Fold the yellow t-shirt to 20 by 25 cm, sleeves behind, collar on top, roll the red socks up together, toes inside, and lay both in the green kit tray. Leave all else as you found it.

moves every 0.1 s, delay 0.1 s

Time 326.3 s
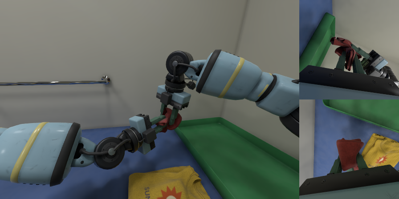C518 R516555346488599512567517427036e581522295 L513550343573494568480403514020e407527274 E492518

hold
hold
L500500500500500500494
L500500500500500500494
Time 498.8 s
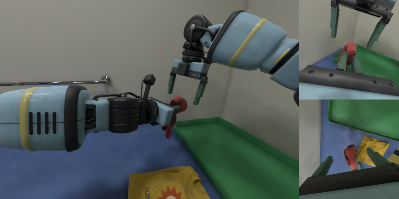C518 R530531349487599507562514423106e578510290 L523537343570520568568511427014e414519274 E492518

R502491502504503499500 L500500500506501506500
R502493502503502499500 L500499500506502506500
R501496502 L500500500
hold
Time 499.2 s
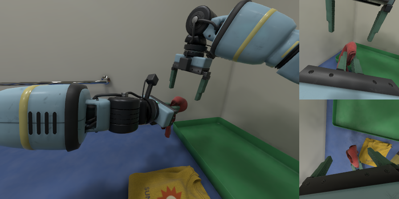C518 R531527351489598513559517422110e578507288 L523537343570521568565522427014e415517273 E492518

R500500500
hold
hold
L500500499506501506500
L500501498511503511500
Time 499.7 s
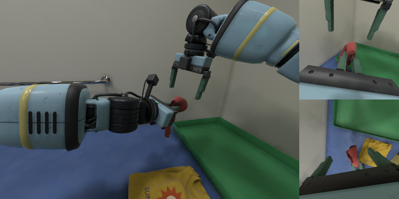C518 R531527351489598514559517422110e578507288 L523537344570521568565523427014e415517273 E492518

L501502499513504512500
L500503500513504512500
L500502500513504512500
L500502500513504512500
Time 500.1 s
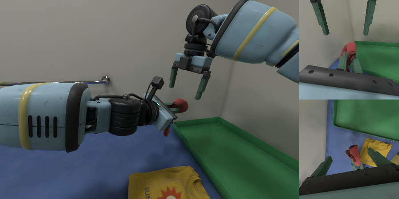C518 R531527351489598513559517422110e578507288 L523537343570520569556545430014e416514272 E492518

L500502500513504512500
L499502500513504512500
L500502500513505512500
L500503500514505512500
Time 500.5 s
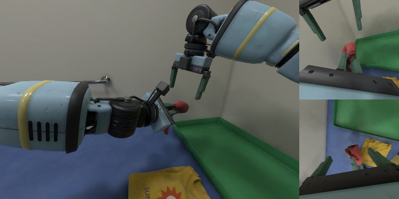C518 R531527351489598513559517422110e578507288 L523538343570519568542566438014e417512271 E492518

L500502500514505512500
L500502500514504512500
L500502500514505512500
L500502499514505512500
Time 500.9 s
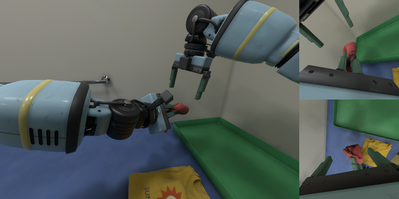C518 R531527351489598513559517422110e578507288 L523539343572518567525583451014e418511270 E492518

L500502500515505512500
L500503500515505511500
L500503500515505511500
L500502500515505511500
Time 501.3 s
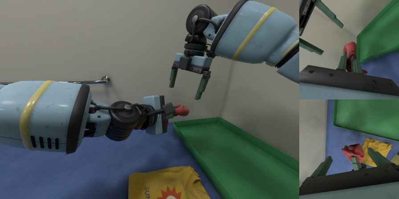C518 R531527351489598514559517422110e578507288 L523540343574517566506595469014e418511270 E492518

L500502500515505511500
L500502500515505511500
L500502500515505510500
L500502500515505510500
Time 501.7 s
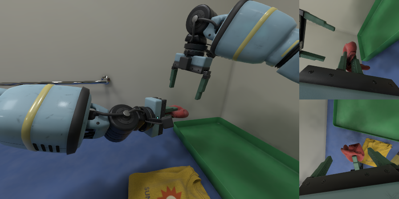C518 R531527351489598513559517422110e578507288 L523541343576514564489599491014e417512271 E492518

L500502500515505510500
L500503500515504509500
L500503500515504509500e496510504
L500502500515505509500
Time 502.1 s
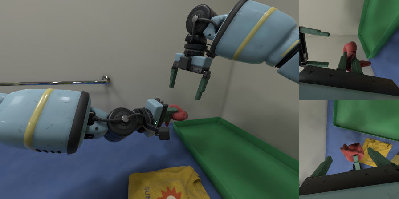C518 R531527351489598514559517422110e578507288 L523542343578512561475596513014e416514272 E492518

L499501500515505508500
L500501500515504508500
L500502500515504508500e500504502
L500502500515504507500
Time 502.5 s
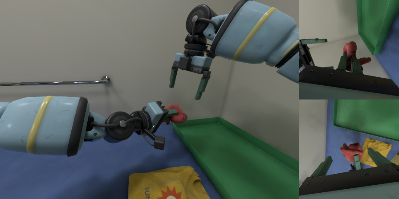C518 R531527351489598513560517422110e578507288 L523543343581509558465587535014e414518273 E492518

L500502500514504507500
L500502500514504507500
L500502500514504506500e500505502
Re500497498 L500502500514503506500
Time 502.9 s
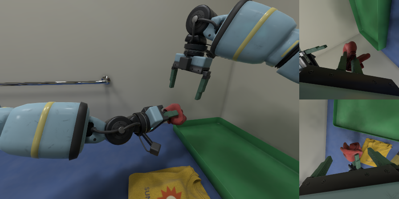C518 R531527351489598513559517422110e578507288 L523544343583505555459573554014e413521274 E492518

L500501500514503506500
L500501500513503505500
L500502500512503505500
L500501500512503504500
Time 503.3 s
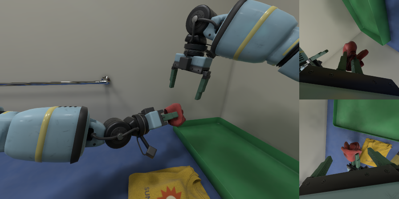C518 R531527351489598513560517422110e578507288 L523545343586502552457558569014e413523275 E492518

L500501500512503504500
L500502500511503504500
L500501500507502503500
hold
